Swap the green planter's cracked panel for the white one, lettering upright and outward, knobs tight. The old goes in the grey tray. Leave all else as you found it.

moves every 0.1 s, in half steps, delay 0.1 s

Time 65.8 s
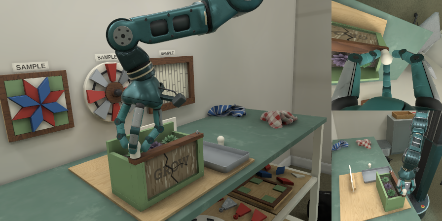C512 R479546380474596489412472461032t500475653i521512652m479512652e541467389

R500502498500620500500
R500500498500620500500
R498498498500618500500
R498500500500618500500
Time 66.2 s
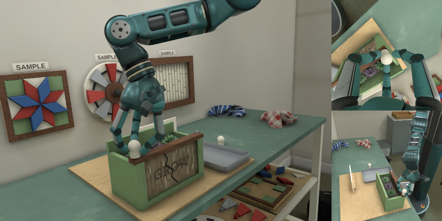C512 R479546380475596513415472544031t500476652i521512652m479512652e541467390

R496500500498618500500
R496500500498618502500
R496500502500618502500
R498500500500618500500
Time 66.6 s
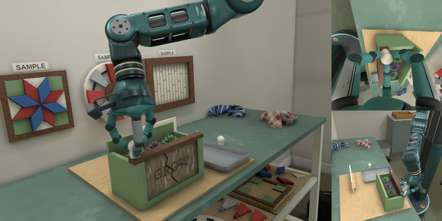C512 R478546380494596527481472594031t500476652i521512652m479512652e542468390

R498500502500620500500
R496500502500612500500
R498500500498568502500
R498500498498524502500
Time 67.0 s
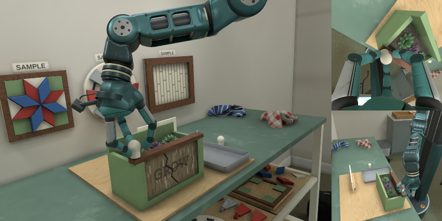C512 R478546381518596522561472574031t500476652i521512652m479512652e542469390

hold
hold
R502500500502490500500t500502500i498499500m501499500
R502500500502474500500t500504500i496498500m503498500
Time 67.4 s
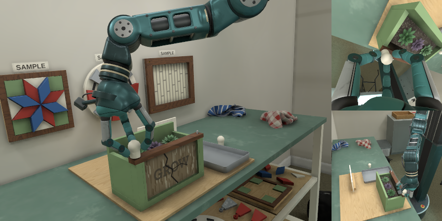C512 R478546380519596519568473568031t500476652i521512652m479512652e543470390

R504500500500436500500t500504500
R504498500500400498500t500504500i496498500m503498500
R506500500500384498500t500499500i499500500m503498500
R504498500500382500500m504498501
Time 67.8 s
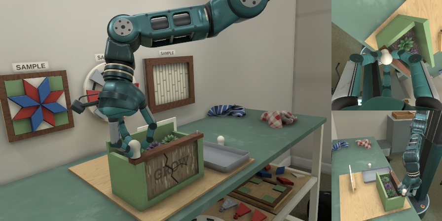C512 R478546381509596527532472591026t500478653i518510653m482511652e542470390

R506500500500382500500t500505498i496498498m503498499
R504500502500380500500t500509497i491495496m506496497
R502500502500380498500t500511496i487493494m510494494
R502498502500382498500
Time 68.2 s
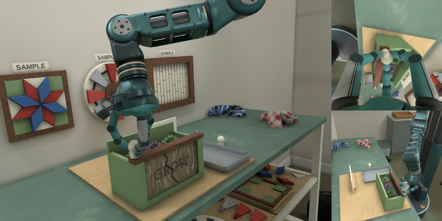C512 R479546381484596524449472581025t500479652i518511653m483510653e542469390

R502498502500382500500
R502498504500382500500
R502498504500382500500m509495495
R500498504502382500500
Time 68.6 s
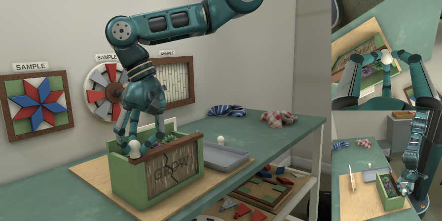C512 R479546381472596503405472511023t500479652i518510652m484509652e541468390

R500498502502382500500
R500498502502380500500
R498498502502380500500
R498498502502380500500
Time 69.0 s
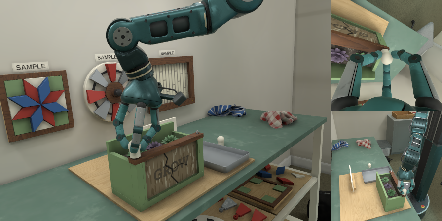C512 R478546381480596480432472432023t500479652i518510652m484509652e541468390

R498498502500380500500
R498500500500382500500
R498500500502382500500
R498498498500380502500
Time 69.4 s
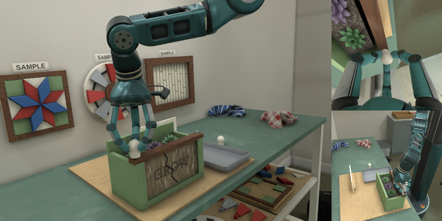C512 R478546381503596472510472405023t500479652i517510652m483510652e541468390

R498500498500380502500
R498500498500382502500i488494494m510496495
R498500496498380502500i488494494m510496495
R498500496498390500500i488494494m510496496
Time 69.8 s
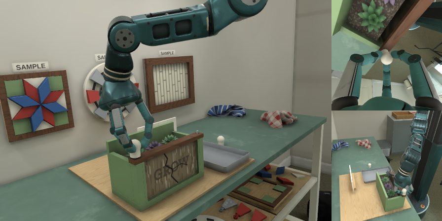C512 R478546381524596486581472448023t500479652i517510652m483510652e543470389

R498496498498432502500i487494494m510496496
R500494500498474502500i487495494m510496496
R500494500i488495494m510496496
Ri487495494m510496496
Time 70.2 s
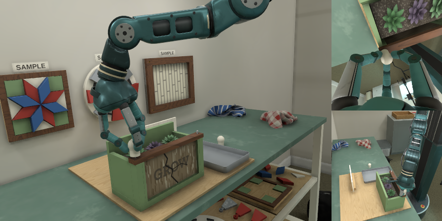C512 R478545381527596500596473497023t500479652i517510652m483510652e543471390

Rt500508497i489496495m508497497
R500500500t500506498i490497496m507498498
R500496500500502500500i490497496m507498498
R502474502500508500500i490497496m507498498
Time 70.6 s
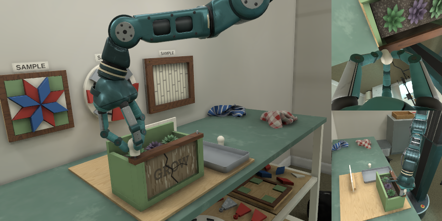C512 R478545381527596499596473497024t500479653i517510652m483510652e543471390

R510452510500516500500i490497496m507498497
R534454534500534500500i490497496m507498497
R559470561500550500500t500508497i488496495m509498496
R577484579500554498500t500509496i487496494m510497496
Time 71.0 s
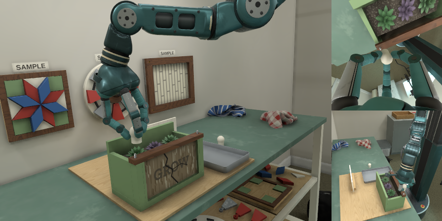C512 R481537384526596496595473484024t500479653i517510653m483510652e548477392

R585492587500552498500i486495494m510497496
R587498589500548498500t500509496i486495494m510497496
R585504587500546498500i486495494m510497496
R585508587500544498500i487496494m510497496
